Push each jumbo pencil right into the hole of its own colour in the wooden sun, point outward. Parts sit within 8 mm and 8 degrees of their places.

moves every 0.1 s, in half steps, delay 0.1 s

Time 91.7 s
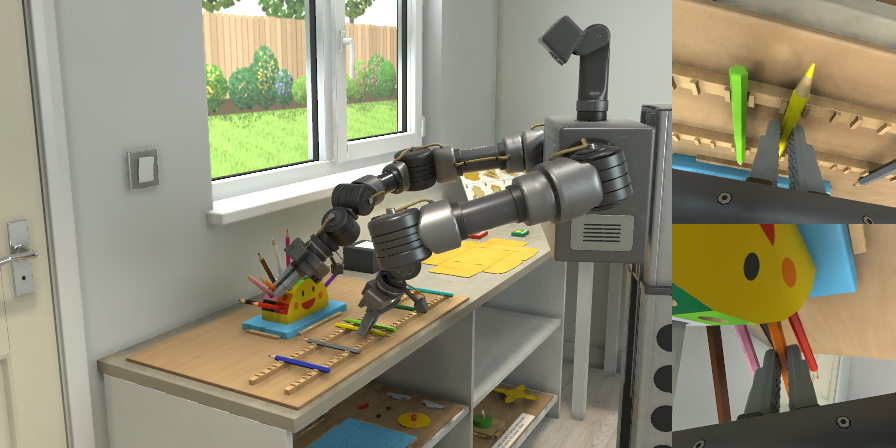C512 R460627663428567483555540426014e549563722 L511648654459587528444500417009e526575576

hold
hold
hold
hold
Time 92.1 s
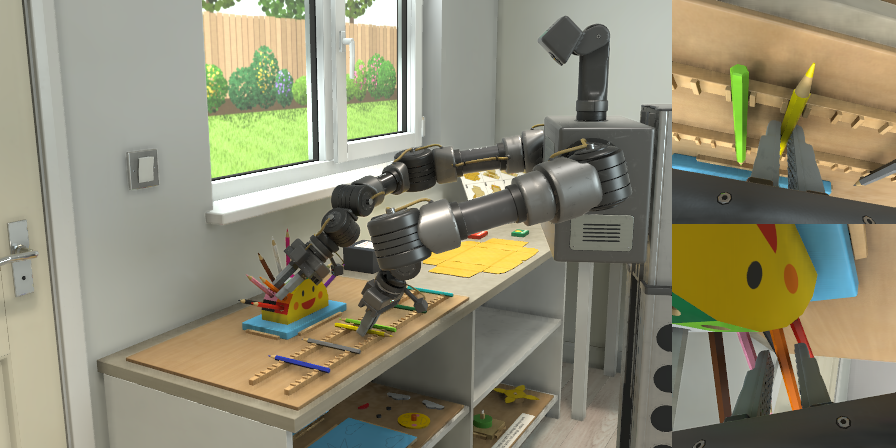C512 R460627663428567483555540426022e549563722 L511648654459587528444500417009e526575576

hold
R510486501 L500490500
R523476503500498498500 L500480498500502502500
R535474506507492495500 L499466492495512505500
R543484509517484490500 L500456484489520509500
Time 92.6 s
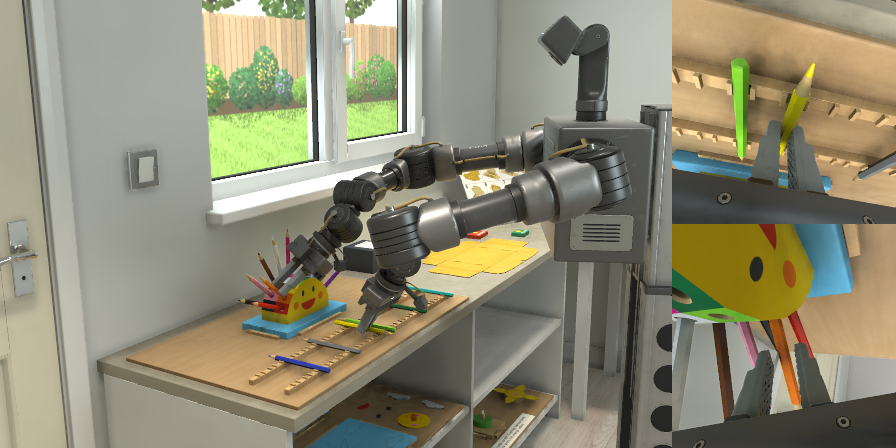C512 R463624663429568482556539427022e549562724 L511646653458586528443499418009e525574576

R550488512523476487500 L496448480484528514500e489444495
R556494513524472485500 L493444479482532514500e490428497
R557496517524470485500 L488444481480532515500e488418500
R559500521522468485500 L484448486480532515500e492428501
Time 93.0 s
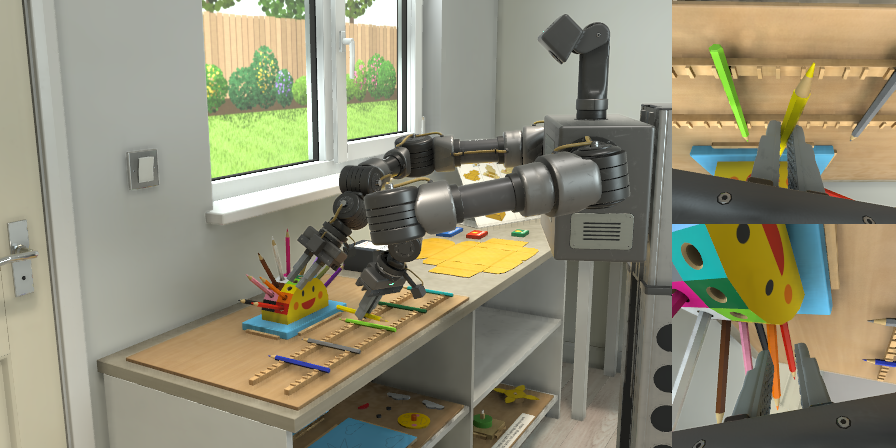C512 R473622665438576482570544443022e549555729 L510636650456586527429485431009e524564574

R557502523522468485500 L480450488480532515500e494424503
R557504523520468483500 L477452491480532515500e498428502
R557506521520466483500 L473452493480532515500e498440502
R558508525518466484500 L471456496478532515500e502452502
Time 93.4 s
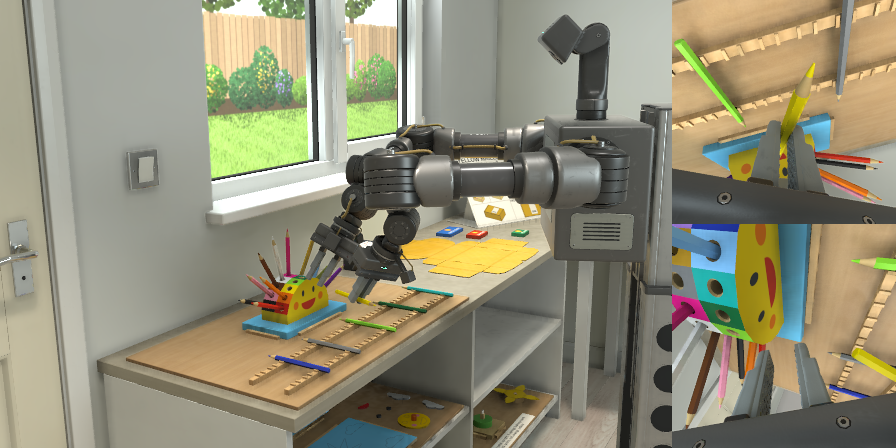C512 R484623670450584481584543467022e550549733 L506626647453584525418469451009e522549574

R558512527518466484500 L470460500478532515500
R558514527516464484500 L466462504478532515500
R556512527514464486500e506480519 L464464504479530513500
R558516529514464484500 L463466507479532513500
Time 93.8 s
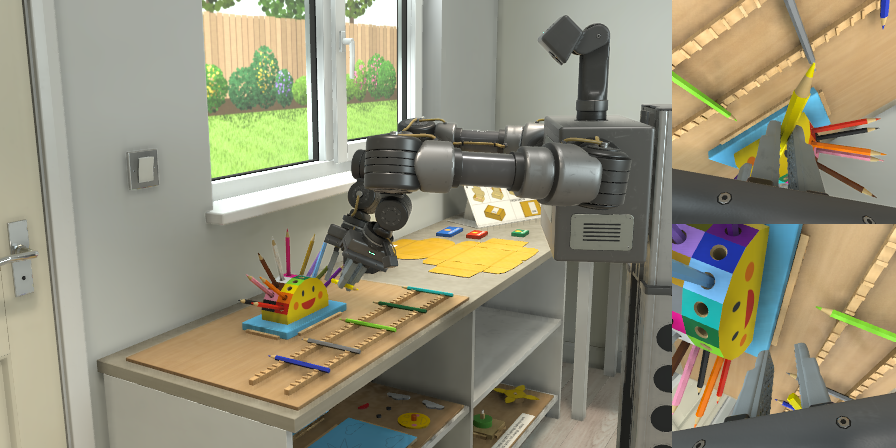C512 R496625675463591481593536493022e551545738 L500618648450583523414455476009e523541575

R558518529512464484500 L461470509478532515500
R556518529512462484500 L459472511478532515500
R554520530510462485500 L459474511478530515500
R554520530508462485500 L457478511477530513500
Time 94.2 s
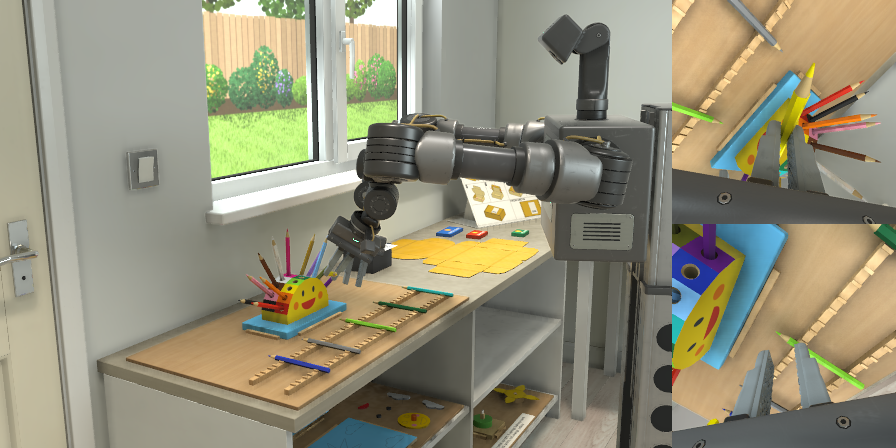C512 R507628681478596482594526521022e553543742 L492612649447582522416445502009e523536576

R554522530508462485500 L457480513477530513500
R554520528506462483500 L456482516475532513500
R552520528504462483500 L456484518475532513500
R550520528504462483500 L458488517475530513500
